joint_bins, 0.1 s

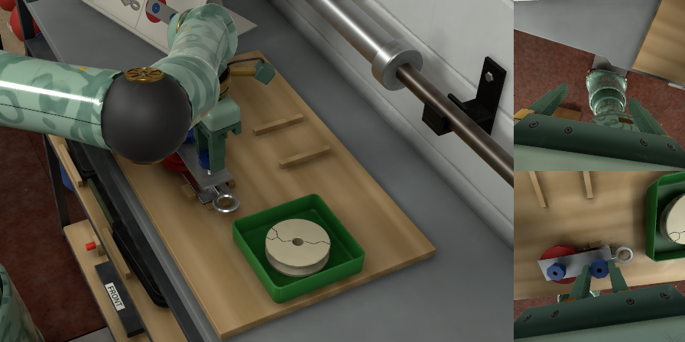R joints 115 59 -119 118 -116 85 -147, 442 -280 85, 3 1 -100, 1 -100 -1, 31. L joints 120 43 -94 140 139 -103 127, 316 146 201, 0 0 -100, 0 -100 0, 110. Torso joints 285. Camera 14 -1127 909, 38 64 -67, 86 -50 2

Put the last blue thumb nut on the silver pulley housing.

127 128 128 128 127 127 129 48 128 128 128 128 128 128 128 255 128
